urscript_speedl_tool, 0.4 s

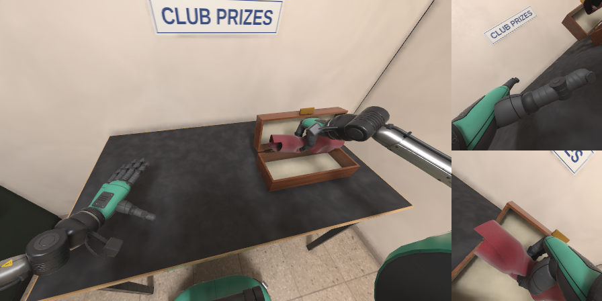R 277 360 408, -3 99 16, -16 -16 97, 15, tips 15 23 124, 25 54 126, 6 50 125, -10 43 56, -22 42 51. L -271 454 251, 10 85 51, -15 52 -84, 96, tips 123 -8 35, 27 -143 96, 5 -153 102, -18 -145 97, -40 -123 85. Base. Camera 517, 2 70 71, 100 -2 0

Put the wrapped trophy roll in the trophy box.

speedl(in_tool([-0.153, 0.001, 0.000, 0.01, 0.00, -0.10]), a=5) # right
rq_move(254) # right
set_thumb([0.000, 0.000, 0.000]) # right
set_index([0.000, 0.000, 0.000]) # right
set_middle([0.000, 0.000, 0.000]) # right
set_ring([0.000, 0.000, 0.000]) # right
set_little([0.000, 0.000, 0.000]) # right
speedl(in_tool([0.000, 0.000, 0.000, 0.00, 0.00, 0.00]), a=5) # left
rq_move(0) # left
set_thumb([0.000, 0.000, 0.000]) # left
set_index([0.000, 0.000, 0.000]) # left
set_middle([0.000, 0.000, 0.000]) # left
set_ring([0.000, 0.000, 0.000]) # left
set_little([0.000, 0.000, 0.000]) # left
set_base([0.000, 0.000, 0.000])
